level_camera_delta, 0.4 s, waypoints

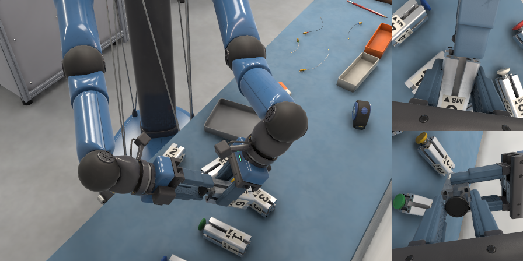R 10 717 511, 84 50 19, 49 -86 10, 35. L 53 737 516, -49 87 -8, -16 0 99, 40. Camera 870, 0 73 69, 100 0 0

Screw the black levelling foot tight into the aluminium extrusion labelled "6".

R499501500407445485500 L500499500500500500490
